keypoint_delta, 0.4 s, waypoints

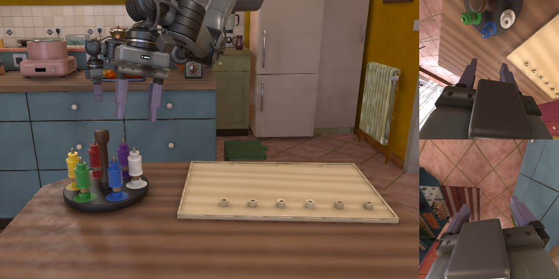R -484 339 1628, 0 100 0, -28 0 96, 94. L -143 183 713, -13 97 -20, 90 21 40, 53. Base. Camera 1247, 0 31 95, 100 1 0

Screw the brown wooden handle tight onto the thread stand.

done
